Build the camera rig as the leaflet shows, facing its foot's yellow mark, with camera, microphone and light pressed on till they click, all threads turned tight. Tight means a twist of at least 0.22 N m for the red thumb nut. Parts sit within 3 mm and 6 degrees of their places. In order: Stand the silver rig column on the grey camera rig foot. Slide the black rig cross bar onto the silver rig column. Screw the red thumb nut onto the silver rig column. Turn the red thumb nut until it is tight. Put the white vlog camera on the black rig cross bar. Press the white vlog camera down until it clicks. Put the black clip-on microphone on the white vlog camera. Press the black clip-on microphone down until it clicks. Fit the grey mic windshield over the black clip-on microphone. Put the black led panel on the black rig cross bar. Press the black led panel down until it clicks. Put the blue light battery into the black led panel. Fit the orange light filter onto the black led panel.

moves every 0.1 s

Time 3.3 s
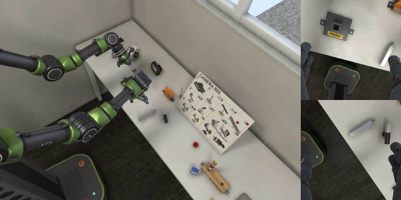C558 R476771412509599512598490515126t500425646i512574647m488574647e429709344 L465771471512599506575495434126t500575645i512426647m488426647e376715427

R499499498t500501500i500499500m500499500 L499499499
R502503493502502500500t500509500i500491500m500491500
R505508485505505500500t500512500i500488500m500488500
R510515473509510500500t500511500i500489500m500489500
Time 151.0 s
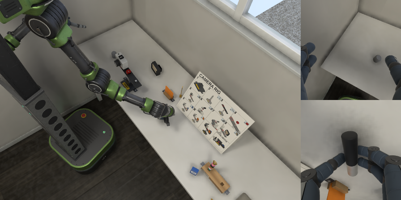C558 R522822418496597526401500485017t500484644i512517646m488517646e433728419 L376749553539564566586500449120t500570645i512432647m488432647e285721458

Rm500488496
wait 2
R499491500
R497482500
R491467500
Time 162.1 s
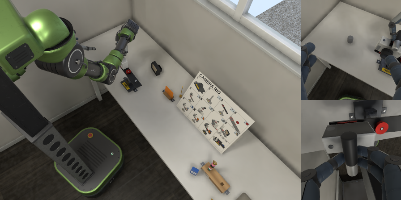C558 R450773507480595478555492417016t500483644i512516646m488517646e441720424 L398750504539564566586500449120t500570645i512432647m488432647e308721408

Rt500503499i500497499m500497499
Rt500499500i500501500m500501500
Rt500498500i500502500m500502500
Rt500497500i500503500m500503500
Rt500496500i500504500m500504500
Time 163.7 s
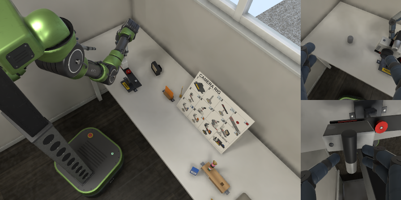C558 R450770507479596479555494416038t500472645i512527647m488527647e441720423 L398750504539564566586500449120t500570645i512432647m488432647e308721408

R505478489511504507500
R510487483512504507500
R513497480511504507500
R511504483
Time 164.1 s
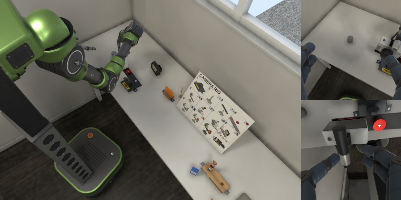C558 R453767503471595492551509414038t500472645i512527647m488527647e442724415 L398749504539564566586500449120t500570645i512432647m488432647e308721408

R506506490
R501507498
R497509502
R497510503499500499500
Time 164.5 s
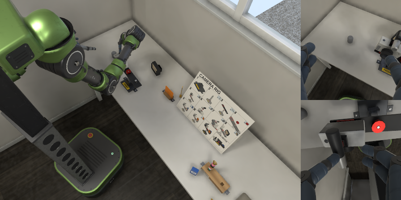C558 R454769502470595495550511414038t500472645i512527647m488527647e442725413 L398749504539564566586500449120t500570645i512432647m488432647e308721408

R497513501
R499515499498500499500
R499517497497500499500
R500516497
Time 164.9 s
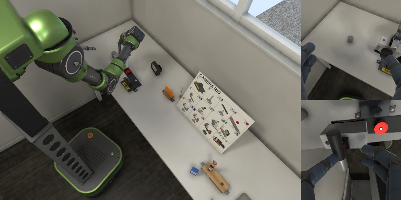C558 R453770503470595495550511414040t500470645i512527647m488527647e442725414 L398749504539564566586500449120t500570645i512432647m488432647e308721408

R500517496496500498500
R500517496t500503502
hold
hold
Rt500503502
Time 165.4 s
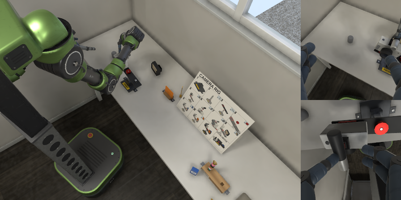C558 R453770503470595496550512414039t500471645i512527647m488527647e442725414 L398749503539564566586500449120t500570645i512432647m488432647e308721408

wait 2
R500520495
R500522495495500498500t500503502
R500523494
hold
